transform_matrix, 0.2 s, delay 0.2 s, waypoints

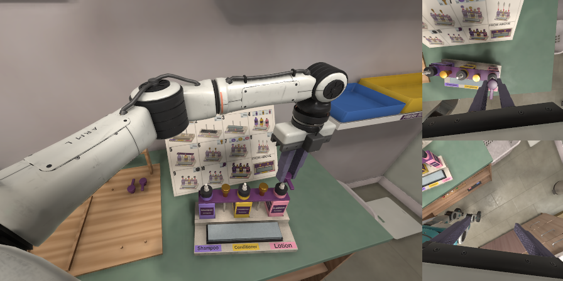R 297 -412 387, 0 0 -100, 0 -100 0, 128. L 540 -2 208, 0 0 -100, 68 -73 0, 26. Base. Head 26 38. Camera 148 38 590, 71 34 -62, 44 -90 0
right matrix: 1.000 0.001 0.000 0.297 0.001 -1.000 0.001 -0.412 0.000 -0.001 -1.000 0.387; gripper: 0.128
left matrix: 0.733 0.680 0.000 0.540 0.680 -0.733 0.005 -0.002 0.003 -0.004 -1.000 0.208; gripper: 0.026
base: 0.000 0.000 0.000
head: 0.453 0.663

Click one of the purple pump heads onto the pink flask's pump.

right matrix: 1.000 0.000 0.000 0.297 0.000 -1.000 0.001 -0.412 0.000 -0.001 -1.000 0.389
left matrix: 0.739 0.673 0.000 0.538 0.673 -0.739 -0.003 -0.002 -0.002 0.002 -1.000 0.206; gripper: 0.012
head: 0.444 0.664
